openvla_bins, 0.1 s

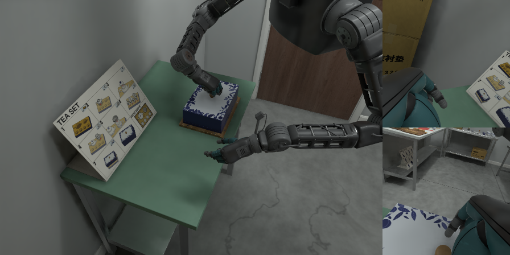R 94 -162 1330, 16 42 89, 89 33 -31, 31, tips 15 15 124, 15 78 126, 7 44 74, -10 40 66. L 78 70 1039, -62 -2 79, 67 -54 51, 35, tips 15 -12 124, 15 -81 125, 6 -43 74, -10 -40 66. Base. Camera 970, 0 -70 -72

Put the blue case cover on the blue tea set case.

127 120 118 128 128 128 82 128 128 128 128 128 128 128 128 128 128 128 128 128 128 128 128 128 128 94 128 128 128 128 128 128 128 128 128 128 128 128 128 128 128
